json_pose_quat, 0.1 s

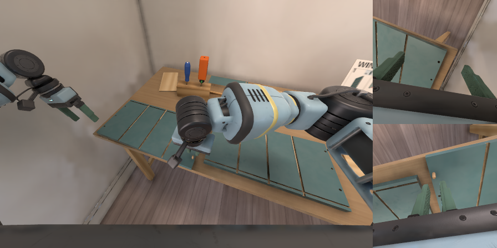R 423 -25 78, 15 -5 -99, 34 94 0, 20. L 545 402 115, -6 -25 -97, 26 93 -26, 110. Base. Head 0 50. Camera 213 0 475, 64 0 -77, 0 -100 0
{"right": {"position": [0.423, -0.025, 0.078], "rotation": [0.081, 0.174, 0.981, -0.013], "gripper": 0.020}, "left": {"position": [0.545, 0.402, 0.115], "rotation": [0.014, -0.134, -0.982, 0.130], "gripper": 0.110}, "base": [0.000, 0.000, 0.000], "head": [0.001, 0.873]}

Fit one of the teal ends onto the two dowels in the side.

{"right": {"position": [0.423, -0.025, 0.095]}, "left": {"position": [0.545, 0.402, 0.116]}}
